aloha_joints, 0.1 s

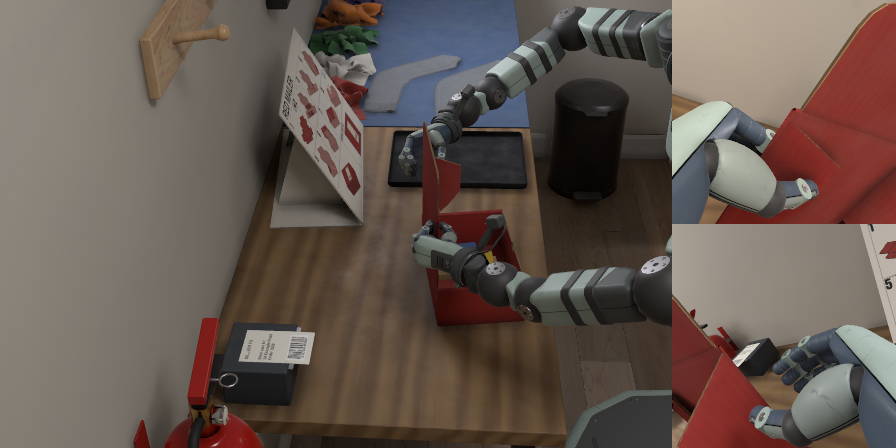R joints 70 60 83 93 -12 -23 -20, 555 -134 181, -8 99 -14, 100 8 0, 32, tips 12 18 104, 17 63 105, 3 63 105, -10 65 102. L joints 79 53 68 98 -22 -8 -17, 557 76 179, 0 -99 -14, -100 0 0, 8, tips 12 -20 105, 17 -40 105, 3 -40 105, -10 -46 102. Torso joints 715. Base. Camera 634 1405 1105, 5 -82 -57, -100 -3 -5
[1.373, 0.919, 1.185, 1.712, -0.387, -0.135, -0.296, 0.09, 0.012, -0.020, 0.105, 0.017, -0.040, 0.105, 0.003, -0.040, 0.105, -0.010, -0.046, 0.102, 1.223, 1.044, 1.449, 1.628, -0.201, -0.405, -0.355, 0.40, 0.012, 0.018, 0.104, 0.017, 0.063, 0.105, 0.003, 0.063, 0.105, -0.010, 0.065, 0.102, 0.715, 0.000, 0.000, 0.000]

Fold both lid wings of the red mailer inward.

[1.372, 0.919, 1.185, 1.710, -0.387, -0.137, -0.295, 0.08, 0.012, -0.022, 0.105, 0.017, -0.042, 0.106, 0.004, -0.039, 0.105, -0.010, -0.046, 0.102, 1.282, 1.095, 1.430, 1.630, -0.165, -0.436, -0.389, 0.38, 0.012, 0.019, 0.104, 0.018, 0.061, 0.106, 0.003, 0.061, 0.106, -0.010, 0.063, 0.102, 0.715, 0.000, 0.000, 0.000]
